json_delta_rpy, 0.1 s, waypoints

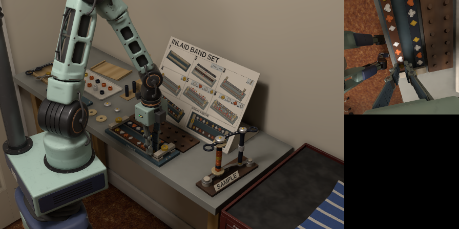R 335 38 47, 0 0 -100, 97 25 0, 17. Base. Camera -340 -1125 1093, 45 69 -56, 84 -54 0

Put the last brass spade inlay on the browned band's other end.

{"arm": {"position": {"x": -0.4, "y": -0.1, "z": 0.2}, "rotation": {"roll": 0.2, "pitch": -0.1, "yaw": -0.6}, "grip": 0.17}, "base": {"forward": 0.1, "left": -0.5, "turn_left": 0.0}}
